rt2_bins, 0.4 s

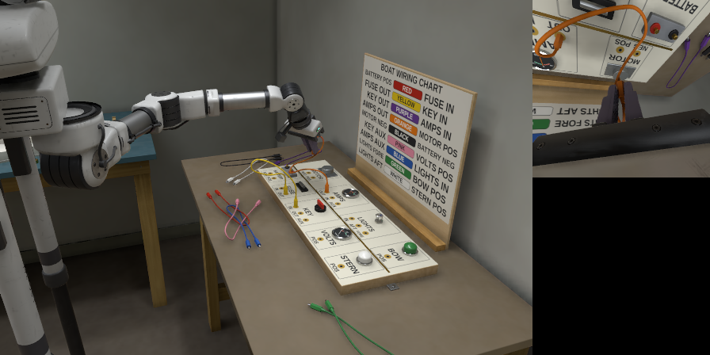R 904 338 142, 43 26 -86, -51 86 0, 11. Base. Camera 351 -925 700, 27 86 -43, 95 -30 -1

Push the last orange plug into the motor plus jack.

0 132 135 90 132 124 125 255 128 128 128
